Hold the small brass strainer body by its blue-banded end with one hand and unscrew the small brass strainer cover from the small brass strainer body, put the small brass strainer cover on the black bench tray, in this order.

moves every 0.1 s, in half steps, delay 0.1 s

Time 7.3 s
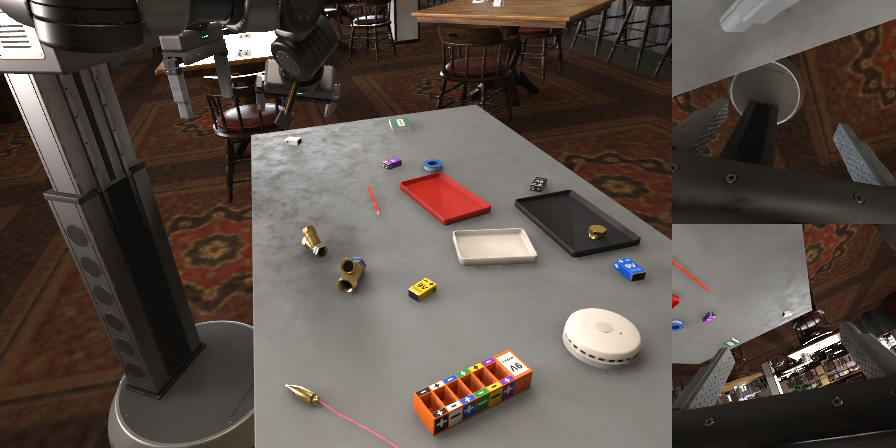C531 R478566468479570568402484485110e443501382 L440558460500600500462500407110e481462496

R519500445459456464500e532416538
R521494444462460470500e525426536
R519490445465464474500e517434533
R517486449471468477500e511442532
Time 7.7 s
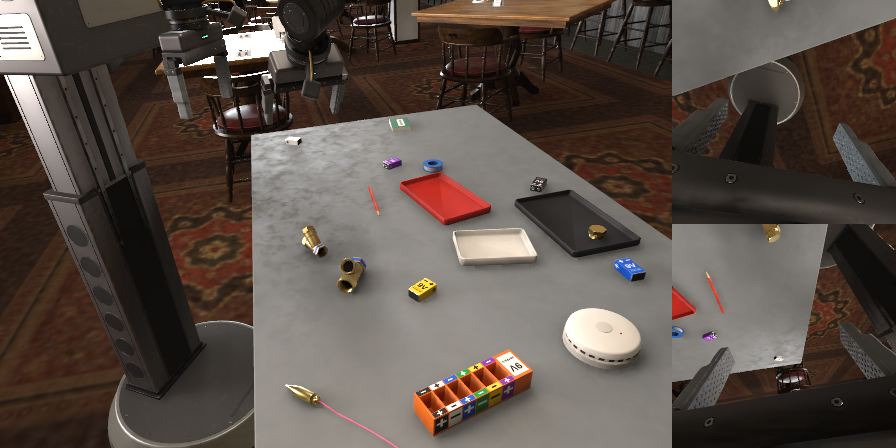C531 R481565458480587545407498463110e447490388 L440558460500600500462500407110e481462497

R515486456475472482500e509454526
R514486460478476487500
R510488468482482491500
R508490478486488493500
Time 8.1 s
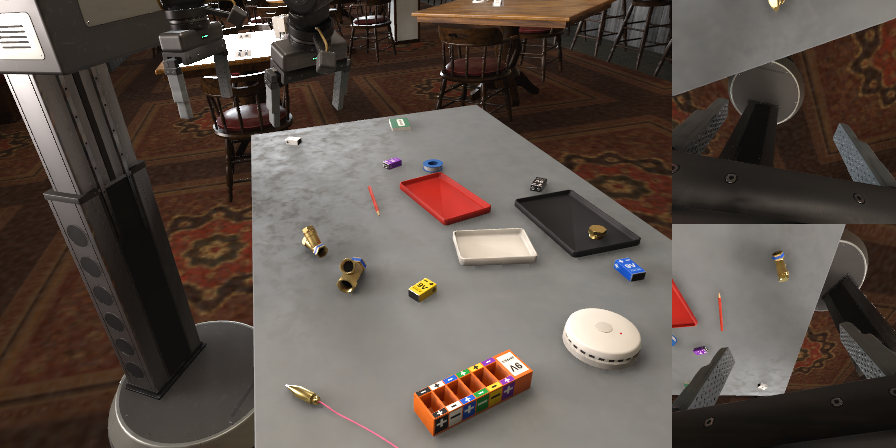C531 R484563450484595527415501447110e448480393 L440558460500600500462500407110e481462497

R505494488491492495500
R502496493
hold
hold
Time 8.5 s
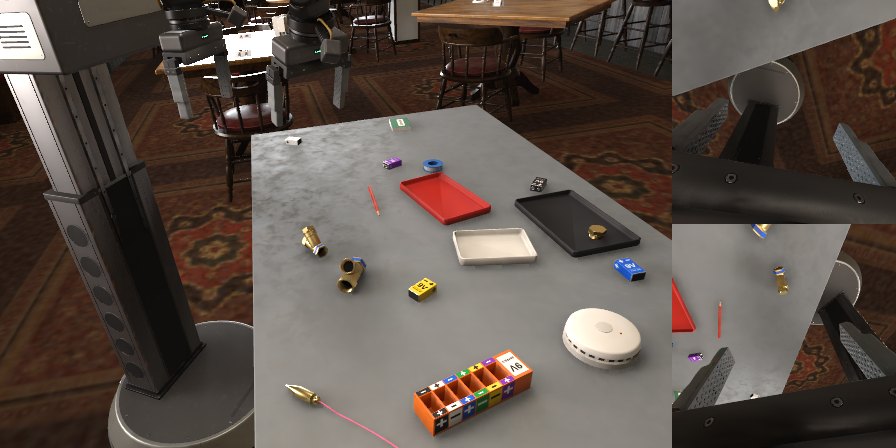C531 R485561447485597521418500443110e449477395 L440558460500600500462500407110e481462497

hold
hold
R500504503 L500504500
R500514503e500516500 L500512500e500514500
R498526501e500528500 L500526500e500526500
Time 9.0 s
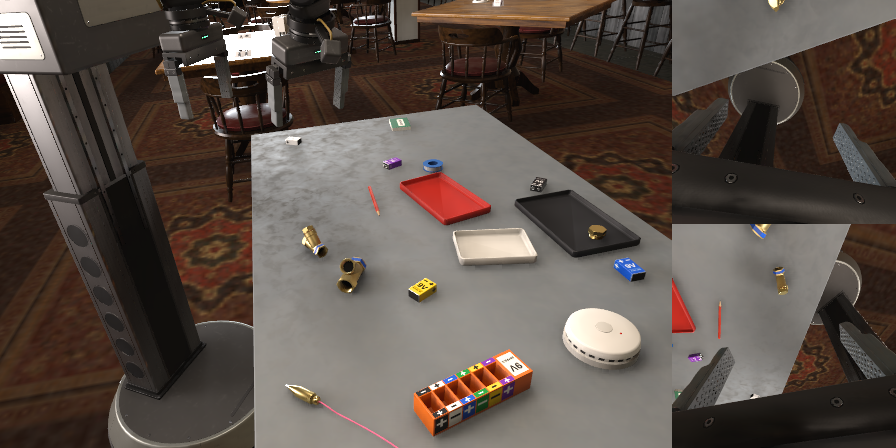C531 R485562447485597521418500443110e449477395 L440559460500600500462500407110e481462496

R500538500e499542498 L500538500e500538500
R502546499e499546498 L500546500e500544500
R500558500e502554499 L500556500e500554497
R500556500e500552500 L498556501e500556497
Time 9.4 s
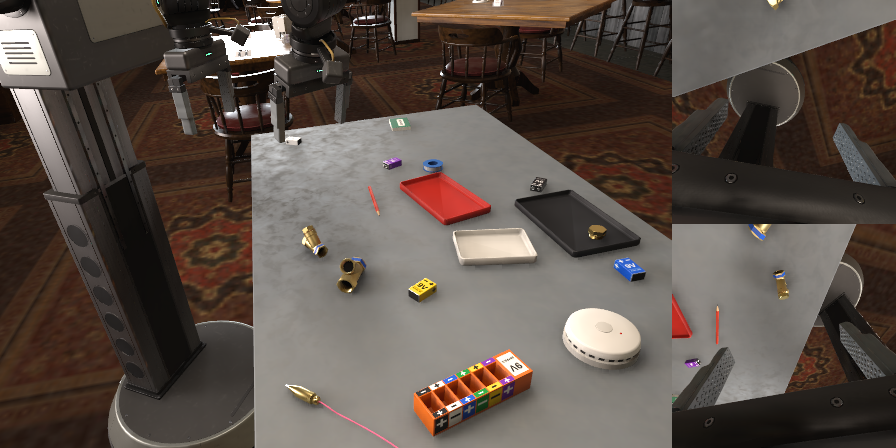C531 R485571447485597521418500443110e449486395 L440568460500600500462500407110e481472496

R500550500e500550500 L500552500e502552499
R500546500e499546498 L501546502e500546500
R500542500e499544498 L501544502e500542500
R500540500e500542500 L498540501e500540500
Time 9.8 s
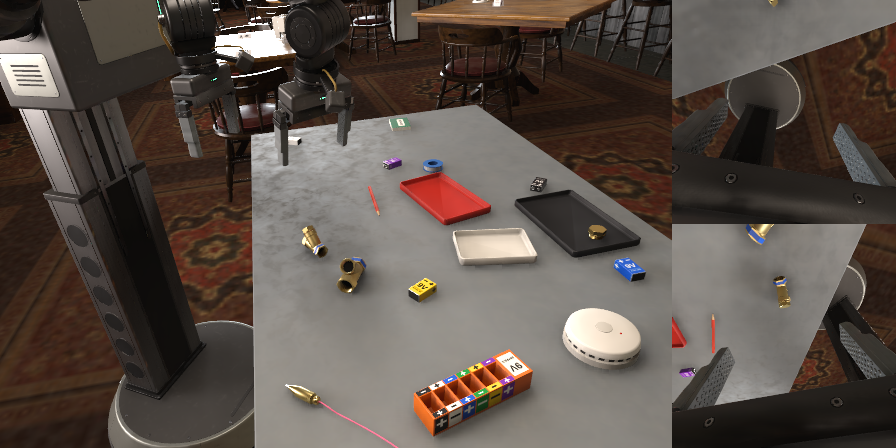C531 R485580447485597521418500443110e449494395 L440577460500600500462500407110e481479496

R500540500e500540500 L498540501e500542500
R498544501e500542500 L500544500e500544500
R500544500e500544500 L500544500e500544500
R500544500e500546500 L500544500e500544500
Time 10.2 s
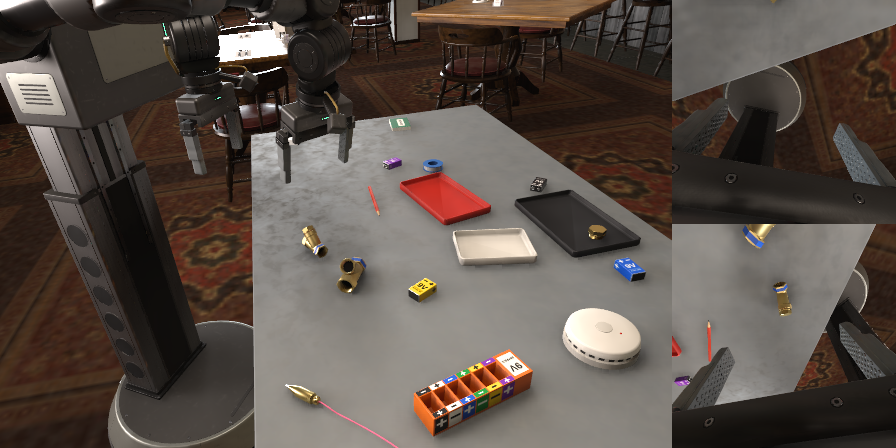C531 R485588447485597521418500443110e449502395 L440585460500600500462500407110e481487496

R500542500e500544500 L500542500e500542500
R498540501e499542498 L500540500e500542500
R500540500e500540500 L500540500e500542500
R500542500e500540500 L498540501e500542500
